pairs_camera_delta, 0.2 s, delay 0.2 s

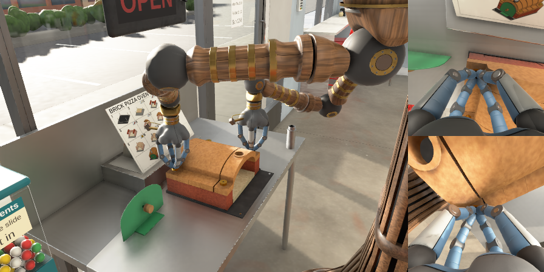R 211 44 1398, 4 90 43, 24 -43 87, 5, tips 0 -13 179, 13 0 179, 0 12 179, -12 0 179. L -117 109 1289, 3 90 43, -40 -39 83, 5, tips 0 13 180, 13 0 179, 0 -12 179, -13 0 179. Base. Camera 787, -4 -90 -43

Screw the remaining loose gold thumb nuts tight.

R: position x=+0 y=-2 z=-1 rotation rx=-0.3 ry=-7.1 rz=-3.8 grip=-4 thumb thumb_x=+0 thumb_y=+1 thumb_z=-1 index index_x=-1 index_y=+0 index_z=+0 middle middle_x=-3 middle_y=-2 middle_z=-1 ring ring_x=+1 ring_y=-1 ring_z=+0 | L: position x=-1 y=-2 z=-1 rotation rx=-1.1 ry=-28.2 rz=-14.0 grip=-1 thumb thumb_x=+0 thumb_y=-1 thumb_z=+0 index index_x=-1 index_y=+0 index_z=+0 middle middle_x=+1 middle_y=-1 middle_z=+0 ring ring_x=+1 ring_y=+0 ring_z=+0 | base forward=+0 left=+0 turn_left=+0.0
